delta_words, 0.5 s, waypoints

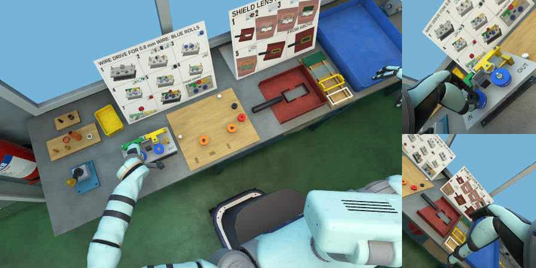R 543 619 332, 0 100 0, -42 0 91, 81, tips 13 -10 103, 18 89 104, 3 89 105. L -223 863 192, 0 100 -2, 43 -2 -90, 8, tips 13 -26 104, 12 -57 104, 5 -36 54. Base. Camera 966, 0 95 31, 100 0 0

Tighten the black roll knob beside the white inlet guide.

R away 1 L left 2 up 1 away 1 tipaway 1 cw 57 tipright 1 close 8t501485495i502513496m500499499 B500500500
